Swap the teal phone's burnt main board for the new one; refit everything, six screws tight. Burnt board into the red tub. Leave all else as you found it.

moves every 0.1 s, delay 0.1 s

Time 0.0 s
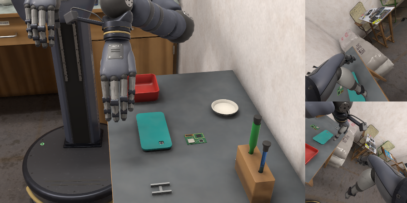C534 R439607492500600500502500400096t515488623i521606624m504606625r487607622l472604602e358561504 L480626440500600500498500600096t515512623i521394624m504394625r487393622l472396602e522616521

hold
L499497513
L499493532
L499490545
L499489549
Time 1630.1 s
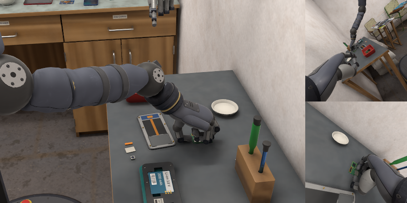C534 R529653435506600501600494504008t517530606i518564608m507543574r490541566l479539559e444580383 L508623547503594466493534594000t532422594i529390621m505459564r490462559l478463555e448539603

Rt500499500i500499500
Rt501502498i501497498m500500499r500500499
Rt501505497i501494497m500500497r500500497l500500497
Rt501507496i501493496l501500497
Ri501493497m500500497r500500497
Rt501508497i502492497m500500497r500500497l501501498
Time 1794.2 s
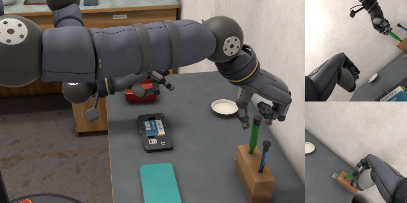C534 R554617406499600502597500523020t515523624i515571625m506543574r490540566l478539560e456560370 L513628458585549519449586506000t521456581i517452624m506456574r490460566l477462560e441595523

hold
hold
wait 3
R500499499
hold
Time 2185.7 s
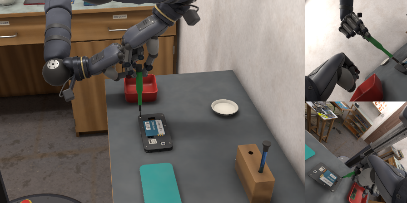C534 R496617457497600503403498476001t515537624i515562625m507545563r490543556l478542551e482543403 L495632485585549519449586506000t521456581i517452624m506456574r490460566l477462560e432596550

R500500499
R500498499
hold
R499499501
R499500501
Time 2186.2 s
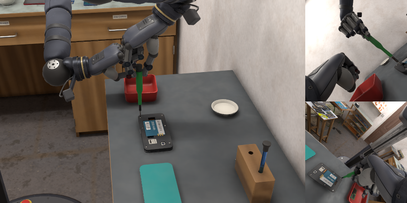C534 R496617457497600503403498476001t515537624i515562625m507545563r490543556l478542551e482543403 L495632485585549519449586506000t521456581i517452624m506456574r490460566l477462560e432596550

hold
hold
hold
R500500499
hold
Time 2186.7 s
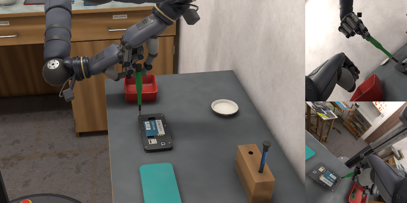C534 R495617457497600503403498476001t515537624i515562625m507545563r490543556l478542551e482543403 L495632485585549519449586506000t521456581i517452624m506456574r490460566l477462560e432596550

hold
R500500500
hold
hold
R500501500
R500502500
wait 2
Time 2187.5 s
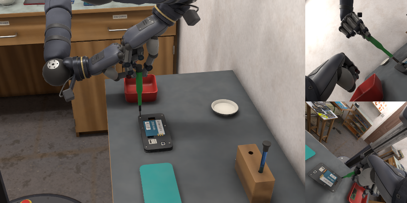C534 R496617457497600503403498476001t515537624i515562625m507545563r490543556l478542551e482543403 L495632485585549519449586506000t521456581i517452624m506456574r490460566l477462560e432596550

R500502500
R500503500
hold
R500503500500501500500
R501503500500507501500
R501503499500515501500
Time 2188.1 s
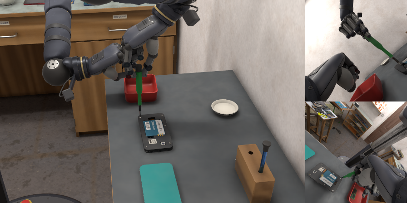C534 R495617457497600503403498478001t515537624i515561625m507545563r490543556l478542551e482544403 L495632485585549519449586506000t521456581i517452624m506456574r490460566l477462560e432596550

R501503498500524500500
R501503498500530500500e493503477
R500503498500533500500
R500503498500534500500
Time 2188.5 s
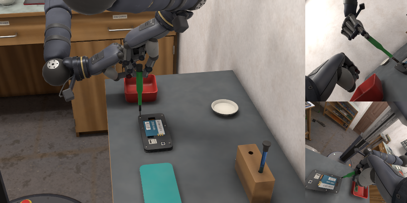C534 R496617457498600504401497514001t514537624i516561625m507545563r490543556l478542551e480545397 L495632485585549519449586506000t521456581i517452624m506456574r490460566l477462560e432596550

R500503498500535500500
R501503497500535500500e486502469
R500503497500534500500
R500503498500533500500
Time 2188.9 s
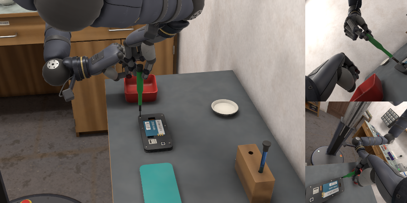C534 R496617456500600504420498560001t514537624i516561625m507545563r490543556l478542551e474546385 L495632485585549519449586506000t521456581i517452624m506456574r490460566l477462560e432596550

R499503499500528500500
R500503499500520500500t504518493
R500503499500511500500
hold
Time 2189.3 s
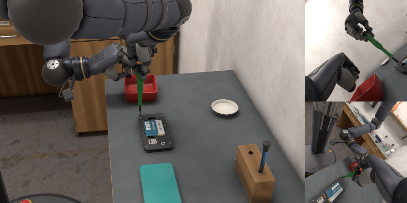C534 R496617456502600504446498584001t515537624i516561625m507545563r490543556l478542551e468547374 L495632485585549519449586506000t521456581i517452624m506456574r490460566l477462560e432596550

hold
R499503499500507500500
R499503499500515500500
R499503498500524500500e489496483
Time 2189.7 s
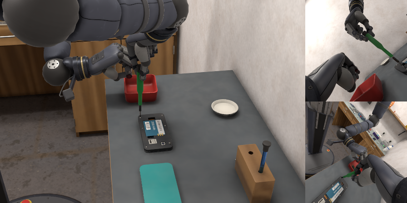C534 R496617456503600504453498588001t516537624i516561625m507545563r490543556l478542551e467547373 L495632485585549519449586506000t521456581i517452624m506456574r490460566l477462560e432596550

R499503498500530500500
R499503498500534500500
R498503498500534501500
R498503499500533501500
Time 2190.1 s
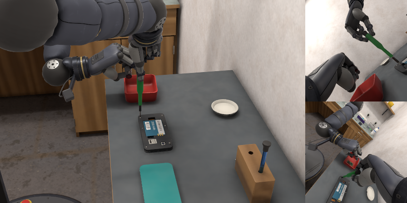C534 R496617455504600502495498600001t516537624i516561625m507545563r490543556l478542551e462545366 L495632485585549519449586506000t521456581i517452624m506456574r490460566l477462560e432596550

R498503500500533500500e483513490
R498503500500533500500
R499503499500533500500
R500503499500529500500
